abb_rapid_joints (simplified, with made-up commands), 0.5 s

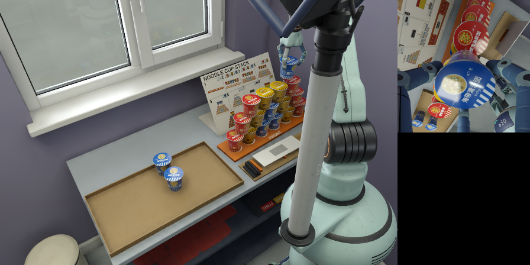R joints 32 37 72 2 68 151, 508 -321 346, 0 -1 -100, -100 7 0, 69, tips 0 -41 146, 38 22 146, -37 21 146. Torso joints 322. Base. Camera -333 659 1014, 65 -39 -65, -55 -84 -4
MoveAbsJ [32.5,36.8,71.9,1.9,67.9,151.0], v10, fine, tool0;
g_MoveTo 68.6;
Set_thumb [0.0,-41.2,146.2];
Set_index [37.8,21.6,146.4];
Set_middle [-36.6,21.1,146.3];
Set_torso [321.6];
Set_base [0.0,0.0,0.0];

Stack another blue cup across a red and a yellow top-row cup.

MoveAbsJ [32.2,38.3,74.2,1.9,64.0,151.1], v80, fine, tool0;
g_MoveTo 53.6;
Set_thumb [0.0,-32.5,144.8];
Set_index [24.8,15.6,143.4];
Set_middle [-23.7,14.5,143.4];
